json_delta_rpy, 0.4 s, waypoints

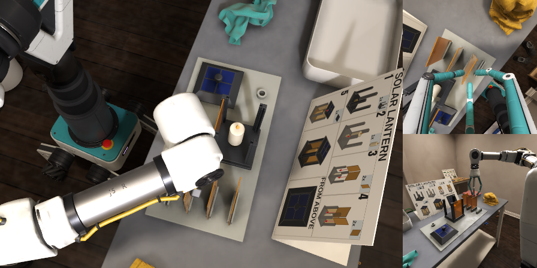R 515 -201 171, 0 0 -100, -99 -14 0, 30, tips 0 -21 200, 18 11 199, -19 11 199. Camera 644 -431 1027, -15 36 -92, 91 40 1

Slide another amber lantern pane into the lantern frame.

{"arm": {"position": {"x": 0.6, "y": -0.4, "z": -24.5}, "grip": 0.11, "thumb": {"thumb_x": 0.0, "thumb_y": 7.3, "thumb_z": 0.0}, "index": {"index_x": -5.6, "index_y": -3.3, "index_z": 0.0}, "middle": {"middle_x": 5.6, "middle_y": -2.8, "middle_z": 0.0}}}
